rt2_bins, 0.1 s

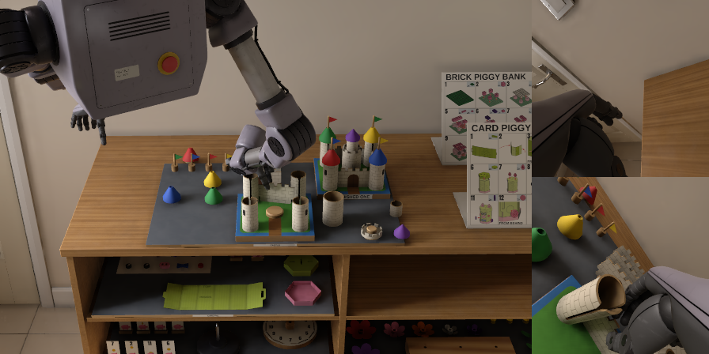R 227 -462 92, -17 -24 -96, 89 -46 -4, 17, tips 15 31 124, 22 63 125, 5 63 125, -11 40 66, -27 38 59. L 615 -95 184, 0 0 -100, -100 0 0, 96, tips 15 12 123, 26 -105 124, 5 -106 125, -16 -106 122, -40 -102 103. Base. Camera -1389 497 1251, 74 -44 -52, -51 -86 -1

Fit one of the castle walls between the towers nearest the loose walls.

0 127 127 128 132 124 124 210 128 128 128 128 128 128 128 128 128 128 128 128 128 128 128 128 128 128 128 128 128 0 128 128 128 128 128 128 128 128 128 128 128 128 128 128 128 128 128 128
